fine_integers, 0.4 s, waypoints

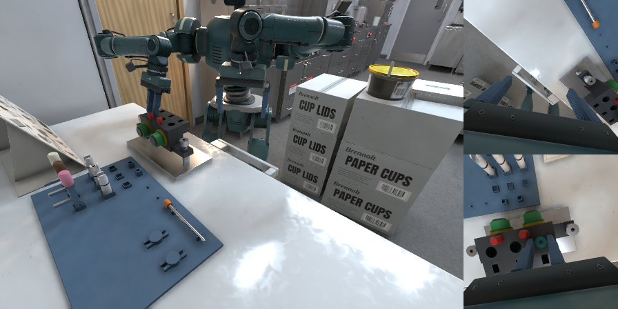R 417 -223 156, 26 -15 -95, -51 -86 0, 26. L 515 110 234, 0 0 -100, 0 -100 0, 110. Base. Camera 1113 209 498, -81 -17 -56, -21 98 2
41655,-22313,15570,29205,-7927,4493,2619,51476,11010,23429,31416,1,7,11000,0,0,0

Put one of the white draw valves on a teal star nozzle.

41502,-22210,16216,29203,-7929,4492,3699,51456,11002,23438,31414,9,9,11000,22,38,1
